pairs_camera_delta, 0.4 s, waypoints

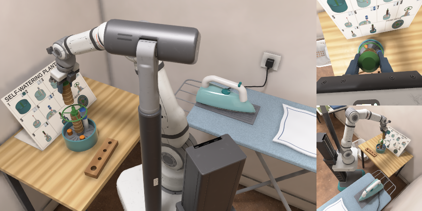R -392 -77 1267, -25 59 77, 56 -56 61, 41. Base. Camera 1107, -1 -74 -67

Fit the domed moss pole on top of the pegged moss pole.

position x=+12 y=+14 z=+4 rotation rx=-0.3 ry=+0.9 rz=+0.6 grip=-10 | base forward=+0 left=+0 turn_left=+0.0
